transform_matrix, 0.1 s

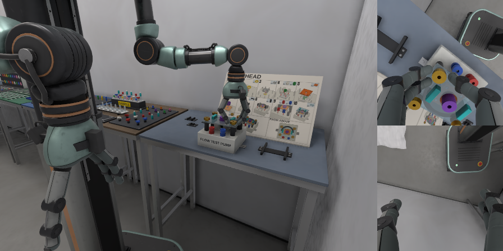R 182 -290 137, 0 0 -100, 0 100 0, 126, tips 0 -75 146, 12 74 147, -12 74 147. L 406 222 123, 0 0 -100, -95 -30 0, 25, tips 0 22 145, 12 -20 146, -12 -21 147. Base. Camera 412 -512 374, -22 91 -35, 97 23 -2
right matrix: -1.000 0.000 -0.002 0.182 0.000 1.000 0.000 -0.290 0.002 0.000 -1.000 0.137; gripper: 0.126; thumb: 0.000 -0.075 0.146; index: 0.012 0.074 0.147; middle: -0.012 0.074 0.147
left matrix: 0.298 -0.955 -0.002 0.406 -0.955 -0.298 0.000 0.222 -0.001 0.002 -1.000 0.123; gripper: 0.025; thumb: 0.000 0.022 0.145; index: 0.012 -0.020 0.146; middle: -0.012 -0.021 0.147
base: 0.000 0.000 0.000

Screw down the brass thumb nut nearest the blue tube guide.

left matrix: 0.708 -0.706 -0.003 0.406 -0.706 -0.708 -0.001 0.221 -0.002 0.002 -1.000 0.122; gripper: 0.017; thumb: 0.000 0.018 0.146; index: 0.012 -0.015 0.146; middle: -0.012 -0.016 0.147
